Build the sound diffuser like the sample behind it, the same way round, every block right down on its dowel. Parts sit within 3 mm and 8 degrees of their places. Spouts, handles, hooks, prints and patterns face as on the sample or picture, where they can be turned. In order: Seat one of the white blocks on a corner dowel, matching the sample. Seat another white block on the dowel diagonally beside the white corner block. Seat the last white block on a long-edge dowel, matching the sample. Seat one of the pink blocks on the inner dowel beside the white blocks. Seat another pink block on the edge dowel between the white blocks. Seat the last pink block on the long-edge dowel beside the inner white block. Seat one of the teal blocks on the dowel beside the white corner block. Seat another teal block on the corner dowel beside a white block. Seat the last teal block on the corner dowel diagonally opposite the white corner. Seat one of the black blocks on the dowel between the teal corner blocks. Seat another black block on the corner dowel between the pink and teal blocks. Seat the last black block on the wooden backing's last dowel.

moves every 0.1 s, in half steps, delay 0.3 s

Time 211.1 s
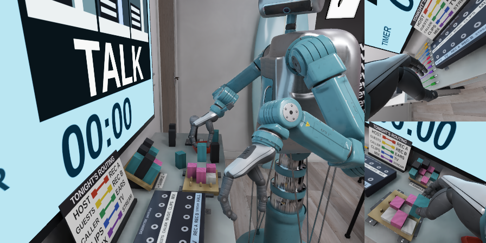C515 R516586471496593465400500509030t515524624i521569625m504569625e552550559 L531579359510594467596500527058t515490624i521417625m504416625e613564389

R500524500
R498528501
R497526502
R497522500
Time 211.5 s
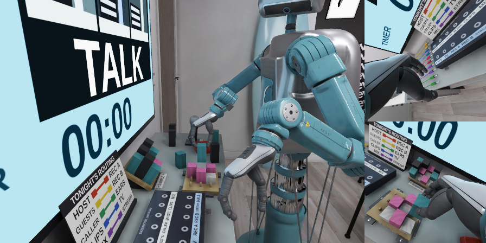C515 R516586472497594466400500509030t515524624i521569625m504569625e552550559 L531579359510594467596500527058t515490624i521417625m504416625e613564389

R499520498
R502518496
R505516496
R503514498e499500498
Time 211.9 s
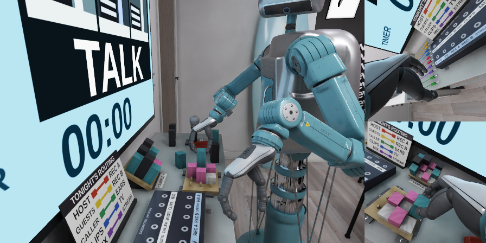C515 R516592472497594466400500509030t515524624i521569625m504569625e554552559 L531579359510594467596500527058t515490624i521417625m504416625e613564389

R502514499500498500500
R500514503
R501516504500496500500
R502518503
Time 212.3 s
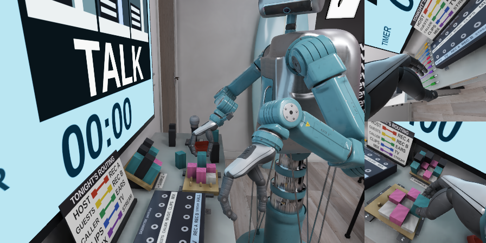C515 R516596471497594466400500508030t515524624i521569625m504569625e555553558 L531579359510594467596500527058t515490624i521417625m504416625e613564389

R502516503
hold
hold
hold
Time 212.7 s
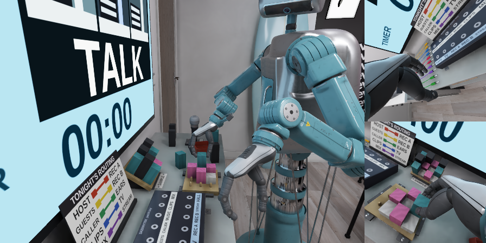C515 R516596471497594465400499506030t516524624i521569625m504569625e555553559 L531579359510594467596500527058t515490624i521417625m504416625e613564389

R501510502t501515497i500490498m500495499
R501506502t500501500i500499500m500499500
R500504500t500499500i500501500m500501500
R500498500t500499500i500502500m500502500
R500474497512502499500t500499500i500502500m500502500
R499452496519502498500t500498500i500502500m500503500
R499460496516502498500t500497500i500502500
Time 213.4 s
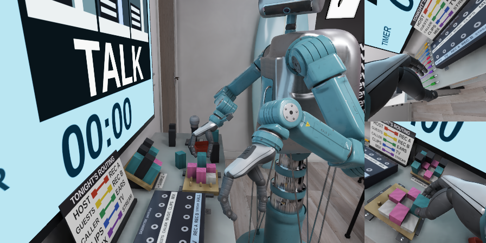C515 R516596472498594466400500506033t516522624i521570625m504570626e555553559 L531579359510594467596500527058t515490624i521417625m504416625e613564389

R500484500t500498500
Rt499500500
hold
hold
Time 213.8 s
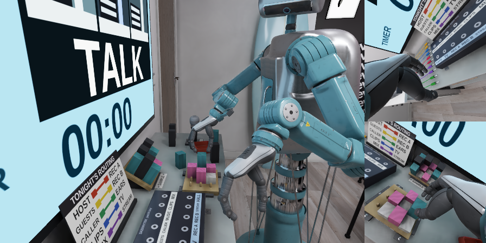C515 R516590471498597475400500508038t516520624i521573625m504573626e551550555 L531579359510594467596500527058t515490624i521417625m504416625e613564389

R499502498503500500500t499506500i500494500m500494500
R499502498507502500500t500511500i500488500m500488500
R500502497509502498500t500512500i500487500m500487500
R500502497510502497500t500511500
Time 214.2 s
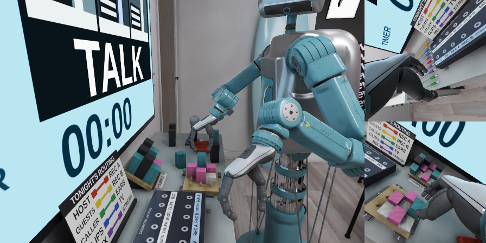C515 R516590472498597475400500508039t516520624i521573626m504573626e551550554 L531579359510594467596500527058t515490624i521417625m504416625e613564389

R499502498510502497500t500504500i500494500m500494500
R499500498510502497500t500504500e490488483
R499500498509502498500t500501499i500498499m500499499
R500502497510502500500i500498499m500499499
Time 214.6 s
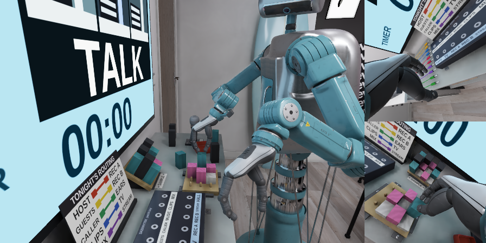C515 R516590471499598482400501509012t515533624i521560626m504560626e550549551 L531579359510594467596500527058t515490624i521417625m504416625e613564389

R500502497512502499500
R499502498510502497500t500501500
R499502498510502497500
R500502500509502498500
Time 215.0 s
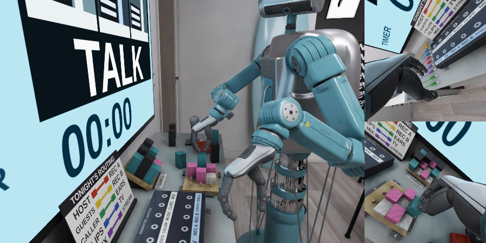C515 R516590471500599489401501511007t515535624i521556625m504557625e548547548 L531579359510594467596500527058t515490624i521417625m504416625e613564389

R502506499506500498500
R501514502
R502524503
R504534505
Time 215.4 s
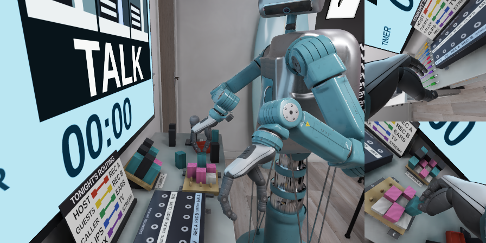C515 R516591471502600496401502512006t516536624i522556625m504557625e548547544 L531579359510594467596500527058t515490624i521417625m504416625e613564389

R505548506500500497500
R504556509
R504550509
hold
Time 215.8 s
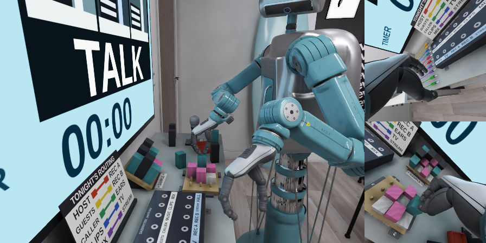C515 R516593471501600495401502512005t516535624i521555624m504555624e548547543 L531579359510594467596500527058t515490624i521417625m504416625e613564389

R506540508
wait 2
R504508505502500499500t499498501i500504502m500504502e497496502
R500480503t499489501i500514502m500514502
R497466512500496500500t499479501i501522502m500519502
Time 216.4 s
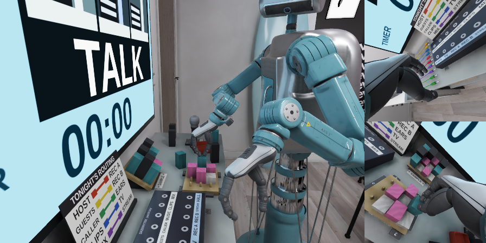C515 R516595471502600495401502511005t516535624i521554624m504555624e549548544 L531579359510594467596500527058t515490624i521417625m504416625e613564389

R499464526501490502500t500479500i500524500m500519500
R499480556504482502500m500516499
R501492577506474501500
R501498592507468500500m500505500e503474608
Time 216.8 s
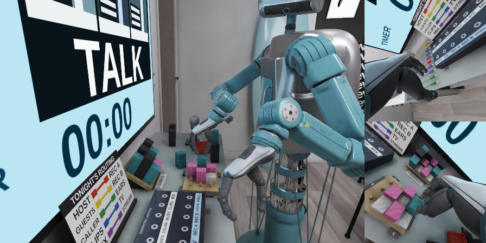C515 R516591472502600495401503510028t515525625i522568626m504568626e548547545 L531579359510594467596500527058t515490624i521417625m504416625e613564389

R507498595510464500500
R510500593511464502500t500499500
R512502589510464503500
R513502588508464501500
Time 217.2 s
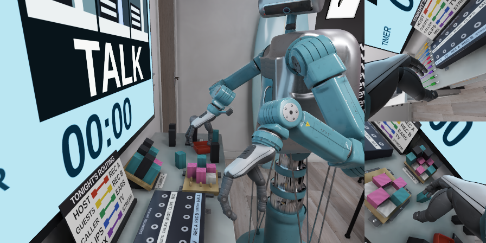C515 R516589487502600499400502493057t515511625i522583626m504583625e548543562 L531579359510594467596500527058t515490624i521417625m504416625e613564389

R515502586508464501500e541458594
R518502584508464504500e546454588
R521502582508464504500e553456583
R523502580508464504500e561456577
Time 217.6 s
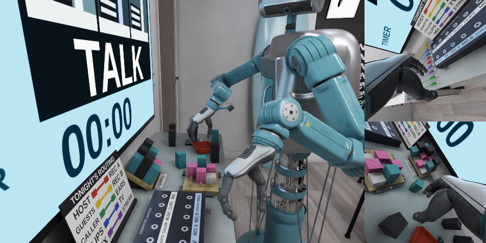C515 R519589506499600507406501467059t515510625i522584626m504584625e554537584 L531579359510594467596500527058t515490624i521417625m504416625e613564389

R525502579506466505500e569456571
R526500581506466508500e575454566
R531504582506464505500
R534504582506464505500
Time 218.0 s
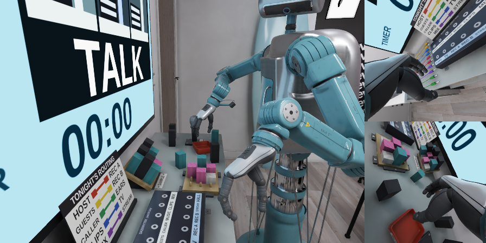C515 R523589524494599512417501444059t515510625i522584626m504584625e565527602 L531579359510594467596500527058t515490624i521417625m504416625e613564389

R534504582506464508500
R540504583506464508500
R543506583505464506500
R542508579505466506500
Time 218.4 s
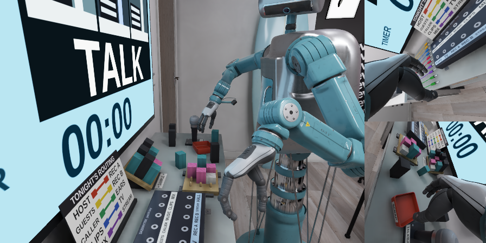C515 R529589541486598513434501425059t515510625i522584626m504584625e582518615 L531579359510594467596500527058t515490624i521417625m504416625e613564389

R540508573503470508500
R537512562502474506500
R533518553502478506500
R522516536502484503500
